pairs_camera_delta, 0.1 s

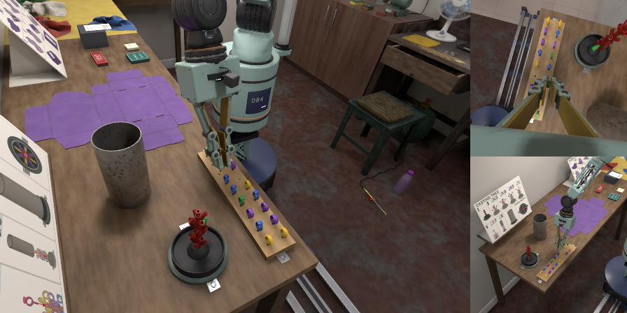R -34 5 706, 11 89 45, -81 34 -48, 9. Base. Camera 579, 8 -74 -67

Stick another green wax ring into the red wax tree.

position x=+3 y=+10 z=-20 rotation rx=+3.4 ry=-4.0 rz=-0.7 grip=-9 | base forward=+0 left=+0 turn_left=+0.0
